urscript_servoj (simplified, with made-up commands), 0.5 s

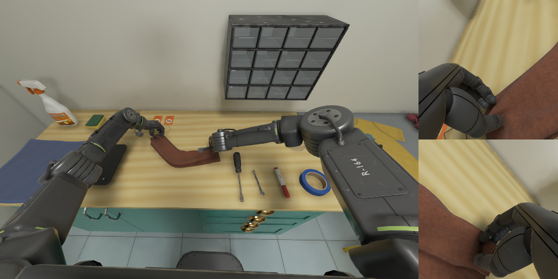R joints 86 13 -122 85 44 -47 91, 570 0 921, 0 0 -100, 98 19 0, 18, tips 12 26 104, 18 56 105, 3 59 105, -12 59 103, -24 60 93. L joints 55 33 -50 45 85 -56 -52, 653 287 922, 0 0 -100, -70 71 0, 18, tips 13 -25 104, 17 -55 106, 3 -57 106, -12 -58 103, -25 -59 93. Torso joints 833. Base. Head 2 49. Camera 134 4 1500, 66 2 -75, 3 -100 0
right: servoj([1.5097, 0.2318, -2.1304, 1.4772, 0.7601, -0.8260, 1.5874])
right: rq_move(197)
right: set_thumb([0.012, 0.026, 0.104])
right: set_index([0.018, 0.056, 0.105])
right: set_middle([0.003, 0.059, 0.105])
right: set_ring([-0.012, 0.059, 0.103])
right: set_little([-0.024, 0.060, 0.093])
left: servoj([0.9674, 0.5756, -0.8726, 0.7850, 1.4828, -0.9858, -0.9017])
left: rq_move(197)
left: set_thumb([0.013, -0.025, 0.104])
left: set_index([0.017, -0.055, 0.106])
left: set_middle([0.003, -0.057, 0.106])
left: set_ring([-0.012, -0.058, 0.103])
left: set_little([-0.025, -0.059, 0.093])
set_torso([0.833])
set_base([0.000, 0.000, 0.0000])
set_head([0.0312, 0.8487])

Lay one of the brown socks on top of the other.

right: servoj([1.6230, 0.3984, -2.1067, 1.6647, 0.8299, -0.7972, 1.4944])
right: rq_move(126)
right: set_thumb([0.013, 0.012, 0.105])
right: set_index([0.017, 0.065, 0.105])
right: set_middle([0.003, 0.066, 0.105])
right: set_ring([-0.011, 0.066, 0.102])
right: set_little([-0.023, 0.068, 0.091])
left: servoj([0.9671, 0.7012, -0.8657, 1.0156, 1.4454, -1.0402, -0.7137])
left: rq_move(127)
left: set_thumb([0.013, -0.013, 0.104])
left: set_index([0.018, -0.066, 0.105])
left: set_middle([0.003, -0.065, 0.105])
left: set_ring([-0.011, -0.066, 0.102])
left: set_little([-0.023, -0.068, 0.092])
set_base([0.000, 0.000, 0.0001])
